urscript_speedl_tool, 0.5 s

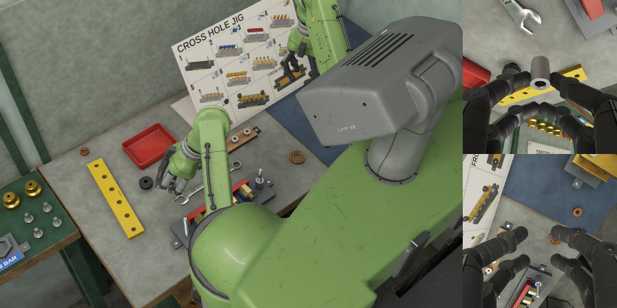R 194 985 1021, 0 100 0, 91 0 -41, 24, tips 18 -20 146, 18 20 147, -18 20 146, -18 -20 147. L -152 1100 756, -47 88 2, -4 0 -100, 16, tips 18 16 146, 18 -16 146, -18 -7 143, -18 6 142. Base. Camera 1210, 1 79 61, 100 -1 0

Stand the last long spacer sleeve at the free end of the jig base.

speedl(in_tool([0.001, 0.000, 0.001, 0.00, 0.00, 0.00]), a=5) # right
rq_move(207) # right
set_thumb([0.000, 0.000, 0.000]) # right
set_index([0.000, 0.000, 0.000]) # right
set_middle([0.000, 0.000, 0.000]) # right
set_ring([0.000, 0.000, 0.000]) # right
speedl(in_tool([0.030, 0.169, -0.081, -0.42, 0.01, -0.79]), a=5) # left
rq_move(253) # left
set_thumb([0.000, 0.000, 0.000]) # left
set_index([0.000, 0.000, 0.000]) # left
set_middle([0.000, 0.000, 0.000]) # left
set_ring([0.000, 0.000, 0.000]) # left
set_base([-0.001, 0.000, 0.000])
